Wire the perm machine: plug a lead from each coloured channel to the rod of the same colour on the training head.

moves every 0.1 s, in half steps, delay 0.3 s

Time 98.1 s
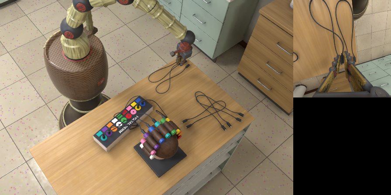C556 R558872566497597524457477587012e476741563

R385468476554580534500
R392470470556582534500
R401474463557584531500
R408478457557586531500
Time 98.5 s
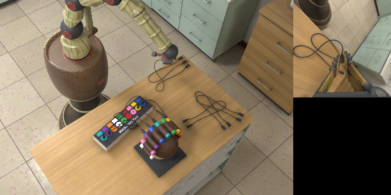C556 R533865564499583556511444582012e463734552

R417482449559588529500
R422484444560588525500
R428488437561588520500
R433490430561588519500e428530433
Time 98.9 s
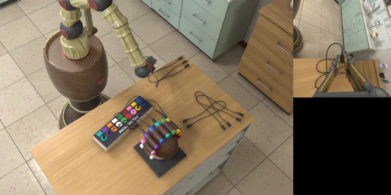C556 R513860557524558577562429534012e450732539

R437494421560588515500e426534435
R442498414559588511500e427534439
R446500405558588505500e431538440
R451504396555588501500e435540448
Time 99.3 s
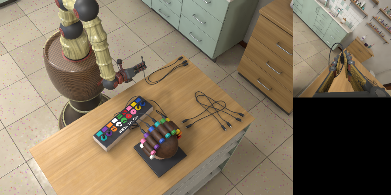C556 R499857544565533569571441462012e435735525

R452508383549584499500e442540454
R453512375542578496500e453538460
R453516367533572491500e466542462
R461522363524564489500
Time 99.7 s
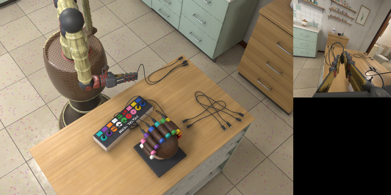C556 R489857528592517535539466414012e420742514

R487536372516548491500
R517550389511532492500
R537550427505516495500
R538540466502508498500
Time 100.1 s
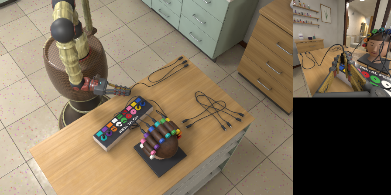C556 R479861499598509483484494401012e412750506

R525520493
R509506502
hold
hold
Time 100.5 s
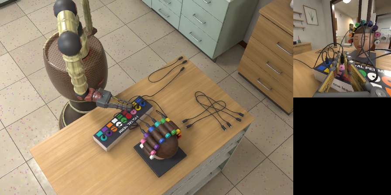C556 R483870482596506471471500404012e419762499

hold
hold
hold
R501498506
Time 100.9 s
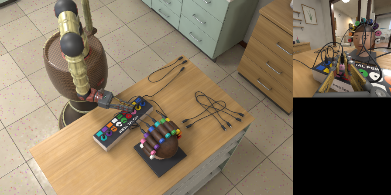C556 R485871482595506470470500405012e421763499

R503498505
hold
R500496502
hold
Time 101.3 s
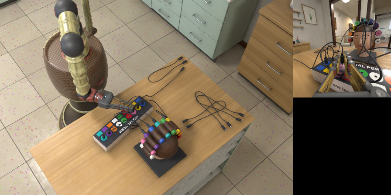C556 R486872482595506470470500405012e421763499

hold
R497504507498500492500
R496512509495500487500
R495516507496500489500
R498512502
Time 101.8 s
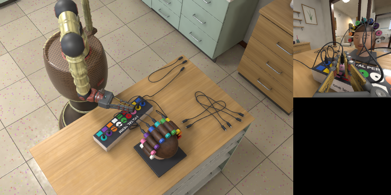C556 R486872482595506470470500405012e421763499

R499510504
R499512504
R499512504
R499512504
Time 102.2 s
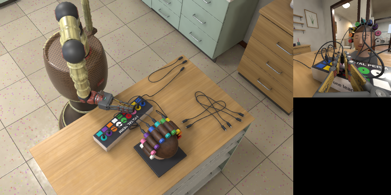C556 R485874483595499470470500405012e421771496

R499512504
hold
R499502504
R499496504
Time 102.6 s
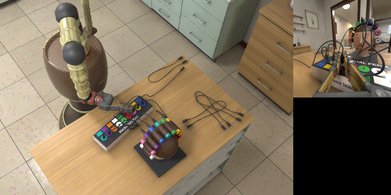C556 R485876483595497470470499405012e422774495

R499494504
hold
hold
R498496502
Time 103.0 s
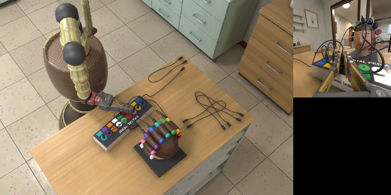C556 R485877483595499470470499405012e422774495

R498498502500500500510
R498498502500500500509
hold
hold
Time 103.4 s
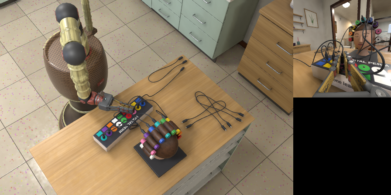C556 R485877483595499470470500405012e422773495

hold
hold
R495494505
R469478518
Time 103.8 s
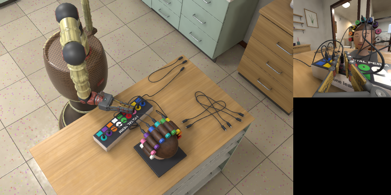C556 R485877483595499470470500405018e422774495

R440460534498498502500
R432434558495494505500
R447416580493488507500
R472404595485478509500
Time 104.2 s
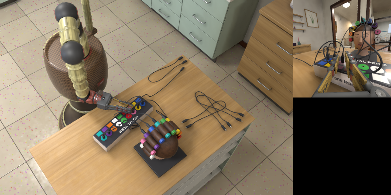C556 R483876484595500470470500405021e419772495

R494406601475466509500
R521422604465450509500
R541440606457436509500
R559458601449426508500
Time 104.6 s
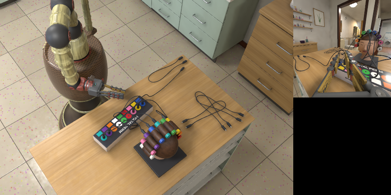C556 R472858501598504479479491403021e406755504

R564470595442420505500
R566478587437416502500
R565484581436414498500
R564488575436414496500
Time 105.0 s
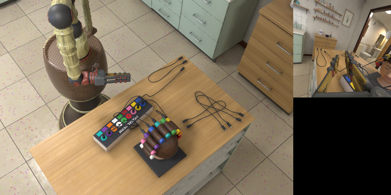C556 R481848521597510520522461411021e410738517

R565492571435414492500
R566494566435416489500
R566496564434416487500
R568496564435416482500
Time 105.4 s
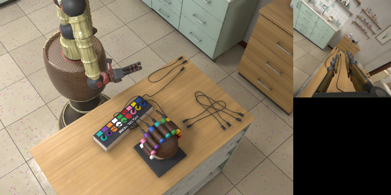C556 R495845537572529563562431461021e424730528

R572498563436416478500
R576500562440418475500
R578500562442420473503
R580504562446420472500
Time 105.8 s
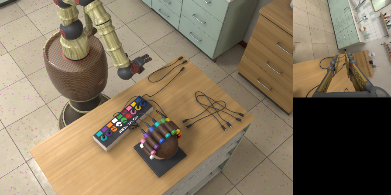C556 R509846550533556576556424532021e435725540

R583506561447422472500
R591510557451424471500
R594516555453426471500
R601530545455428470500
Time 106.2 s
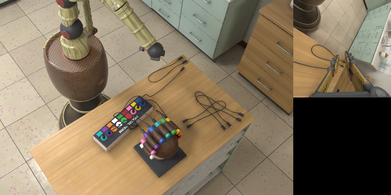C556 R525848562505581559509441580022e446724553

R605544534458432474500
R602566512461440479500
R594586492464448483500
R572606482471454487500
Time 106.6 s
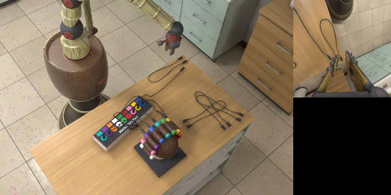C556 R546853572499595530455473585024e458727565

R550614484476462493500
R522596489483476497500
R505566493491490498500
R495530495497498496500
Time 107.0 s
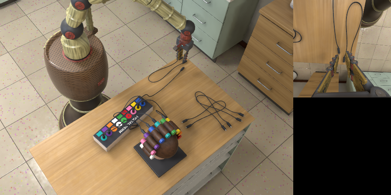C556 R564872572500600507424496565024e474740571

R491510496
hold
hold
hold
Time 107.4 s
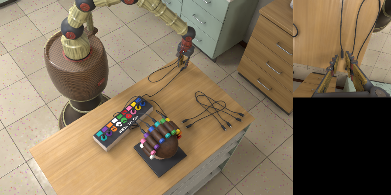C556 R566884571501600501419500559024e482749573

hold
hold
R493494497
R493494495
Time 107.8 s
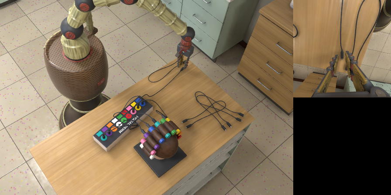C556 R566884571501600501419500559024e482749573

hold
hold
hold
R495514497500504500500
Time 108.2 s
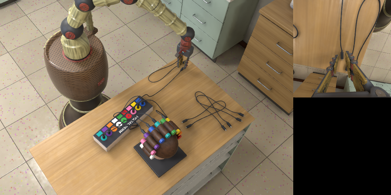C556 R565884570501600501419500559024e481749573

R495530495500506500500
R493536495
R497524496500502500476
R498512498
R498504500
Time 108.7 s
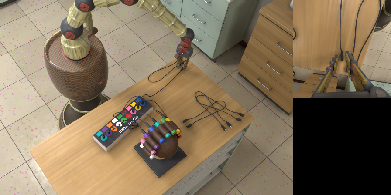C556 R565887570501600501421500561024e483751572

hold
hold
hold
hold
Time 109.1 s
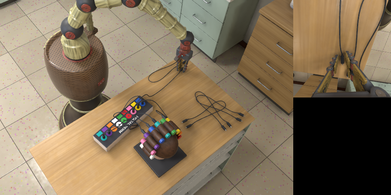C556 R565891569501600501421500562022e484753572

hold
hold
R496464499
R493428497500504500500
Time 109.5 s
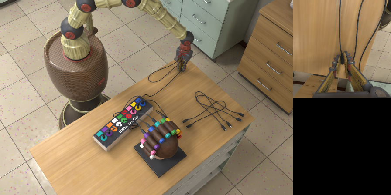C556 R565891570501600501421500562012e484753572

R489386488500508498500
R480366480500514500500
R476352472500518502500
R472350471501522504500
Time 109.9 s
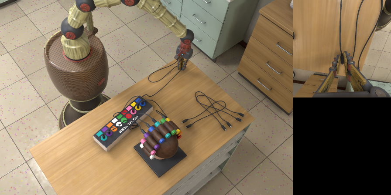C556 R565888570501600501421500562012e481749572

R471354469500522502500
R471354467500524502500
R468356460500526502500
R464358452500528502500
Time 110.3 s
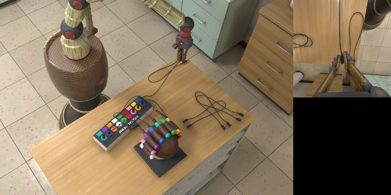C556 R561858565502600501430500571012e469734570

R459368437500528502500
R457376425501530504500
R455390409501532504500
R453400395500532502500
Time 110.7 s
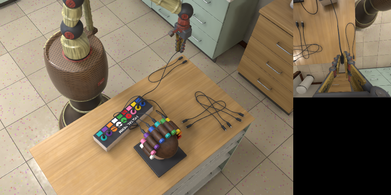C556 R555830557502600501443500583012e455722568

R450414383504532499500
R449424378507534495500
R446438372509536492500
R448448370510534490500
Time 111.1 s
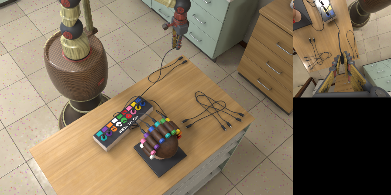C556 R546807540502600502462499593012e445715564

R449458367514534487500
R449466365516534487500
R445472364518534486500
R443476365520534486500
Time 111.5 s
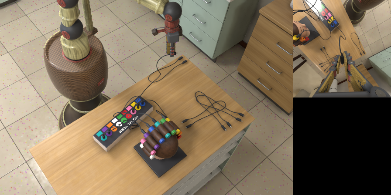C556 R536794514508599507485494599012e437712557

R437484368522534486500
R432490371524532487500
R426500374526532487500
R423510377526530487500
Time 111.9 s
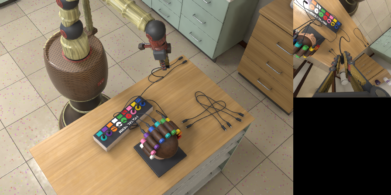C556 R526789487521596517508481598012e433713546

R414524387526530487500
R408536396528528488500
R401552412530526488500
R399566424531524490500
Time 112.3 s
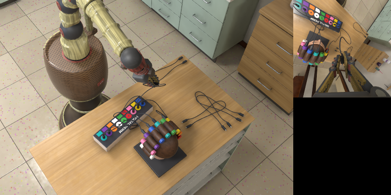C556 R512789461535589528526462589012e430718530

R401580434529522490500
R411588440529520492500
R426604445527518493500
R446618452527518493500
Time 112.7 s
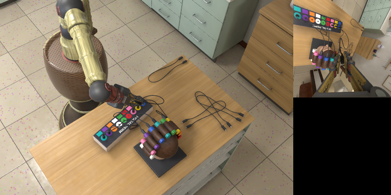C556 R492799441549578538537442572012e423726513

R485628466525516493500
R523632483524514495500
R561624500520512496500
R582606512518510496500
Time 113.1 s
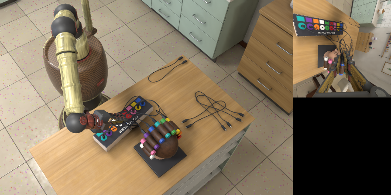C556 R476819429559567546542426553012e416740496

R577572517510506498500
R556542517
R529512511
R510500508498502500500
